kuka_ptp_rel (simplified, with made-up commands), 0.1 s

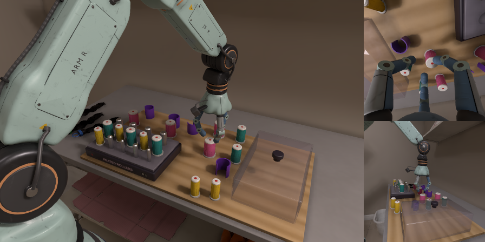R joints 25 29 98 5 46 -62, 451 -216 119, 0 1 -100, 83 56 0, 42, tips 0 -29 147, 25 14 146, -25 14 146. Torso joints 277. Base. Camera -234 -344 578, 81 27 -51, 32 -95 0

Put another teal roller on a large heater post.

PTP_REL {A1 1.63, A2 1.91, A3 -2.92, A4 0.34, A5 1.06, A6 0.53}
GRIP(42.0)
